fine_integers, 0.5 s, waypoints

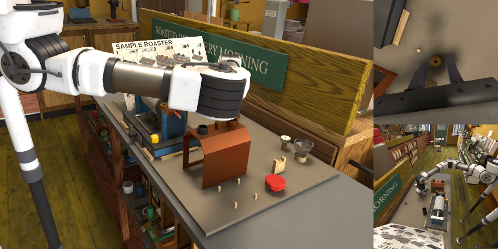R 725 187 44, 0 0 -100, 48 88 0, 40. Base. Camera 395 -601 494, 22 86 -46, 97 -24 2
72477,18722,4400,-7767,-30420,-10,3971,0,0,0

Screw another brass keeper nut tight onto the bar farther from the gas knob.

72367,18705,2833,-7829,-30440,-23,3971,-37,-6,0
